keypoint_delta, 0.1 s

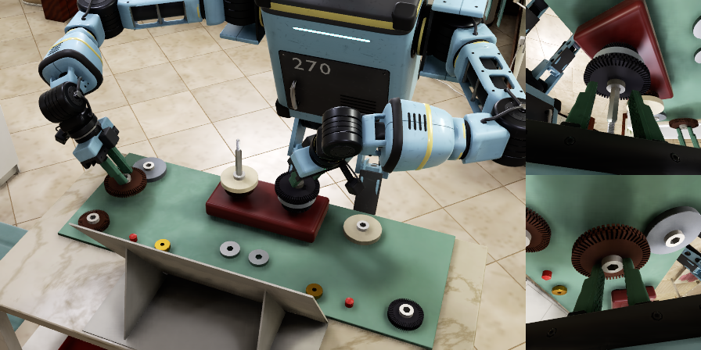R -310 886 1046, 49 87 -7, 16 -1 99, 25. L 85 811 948, -24 86 44, -88 -1 -47, 40. Camera 1819, 0 65 76, 100 0 0

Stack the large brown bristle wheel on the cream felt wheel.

R534463493506501527497501479 L542505491493500490487500500
